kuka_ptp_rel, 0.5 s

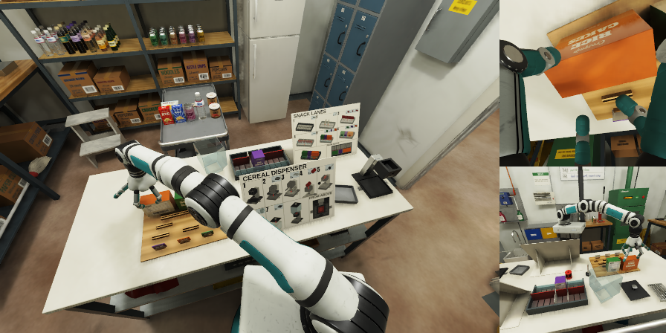R joints -58 69 38 8 70 -157, 439 660 138, -8 12 -99, -85 -53 1, 81, tips 0 -49 147, 112 -36 130, 29 39 146, -28 39 146, -113 -37 129. Torso joints 771. Base. Camera 20 196 854, 65 4 -76, 7 -100 0

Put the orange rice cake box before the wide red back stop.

PTP_REL {A1 0.00, A2 2.42, A3 -0.45, A4 -0.28, A5 -2.06, A6 -0.70}
GRIP(81.2)
